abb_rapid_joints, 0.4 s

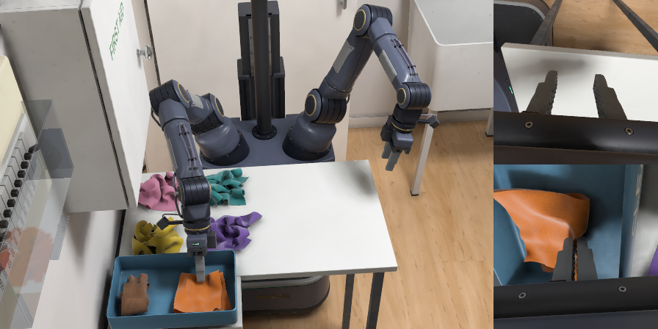R joints -4 45 5 62 -33 49 -72, 703 -199 910, 48 0 -88, -88 1 -48, 3. L joints 16 5 3 90 -8 82 -102, 395 334 989, 1 -21 -98, 100 0 1, 42. Torso joints 396. Base. Camera 1709 -53 2169, -75 -1 -66, 3 100 -5
T_ROB_R: MoveAbsJ [-3.6,45.0,5.0,61.8,-32.7,49.4,-71.9], vmax, fine, tool0;
T_ROB_R: g_MoveTo 2.9;
T_ROB_L: MoveAbsJ [15.9,5.1,3.0,90.5,-8.2,82.3,-102.0], vmax, fine, tool0;
T_ROB_L: g_MoveTo 41.8;
Set_torso [395.5];
Set_base [0.0,0.0,0.0];

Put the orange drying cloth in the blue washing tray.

T_ROB_R: MoveAbsJ [-3.6,46.8,6.2,56.2,-30.9,57.1,-74.8], vmax, fine, tool0;
T_ROB_R: g_MoveTo 14.9;
Set_base [0.1,0.1,0.0];
